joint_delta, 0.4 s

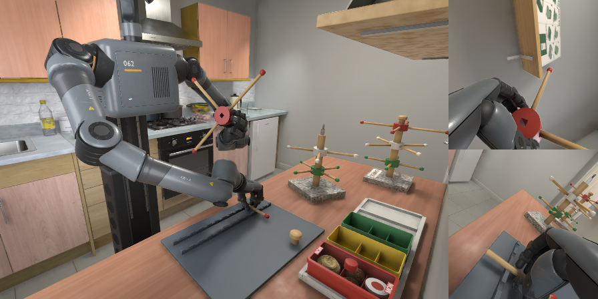R joints 46 18 -76 61 -79 26 120, 467 161 34, 3 19 -98, 15 97 19, 12, tips 17 32 124, 25 61 124, 6 61 124, -13 40 67. L joints -3 54 -34 115 -139 -42 -73, 423 73 365, 9 -83 55, -98 -17 -10, 46, tips 17 -14 123, 26 -76 125, 6 -76 124, -14 -43 56. Torso joints 832. Base. Camera 872 -457 474, -62 72 -30, 76 65 0

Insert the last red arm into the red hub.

R493493504488505500484501t500499500i500500500m500500500r500500500 L500500500500500500500485t505458487i499520495m499520493r500500500 B500500500
